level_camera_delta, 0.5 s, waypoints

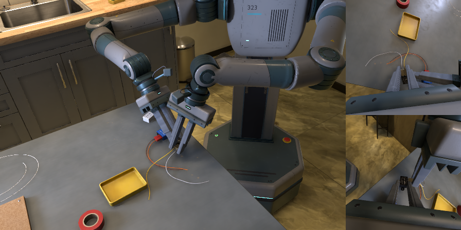R -37 640 726, 42 77 -49, -46 -29 -84, 27. L -36 633 678, -35 93 -10, -79 -23 57, 19. Camera 679, -5 60 80, 100 8 0

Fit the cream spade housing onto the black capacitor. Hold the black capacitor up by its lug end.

R494495492496503501474 L505505508508487500482
